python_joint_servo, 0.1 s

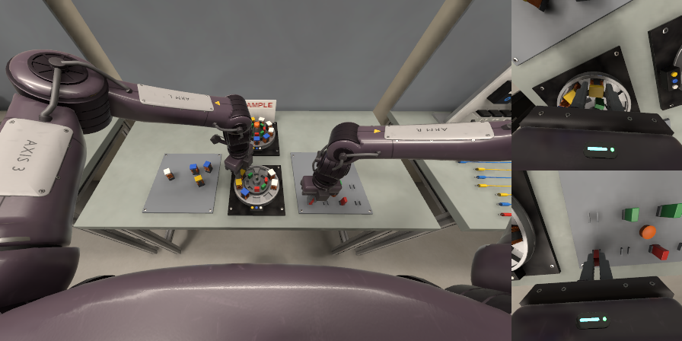R joints 102 47 -123 117 -65 -4 -23, 397 -204 36, -1 0 -100, -1 -100 0, 9. L joints 102 13 -121 87 -62 12 43, 502 55 50, 0 0 -100, 86 -50 0, 32. Torso joints 779. Base. Head 0 55. Camera 129 -1 610, 56 0 -83, 0 -100 0
right.servo_j([1.778, 0.828, -2.151, 2.042, -1.131, -0.062, -0.407])
right.gripper.move(0.009)
left.servo_j([1.775, 0.234, -2.119, 1.519, -1.078, 0.214, 0.757])
left.gripper.move(0.032)
torso.move(0.779)
base.move(0.000, 0.000, 0.000)
head.move(0.000, 0.967)

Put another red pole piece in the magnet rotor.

right.servo_j([1.825, 0.836, -2.117, 2.075, -1.182, -0.019, -0.378])
right.gripper.move(0.000)
left.servo_j([1.814, 0.252, -2.096, 1.545, -1.111, 0.239, 0.760])
head.move(0.001, 0.967)
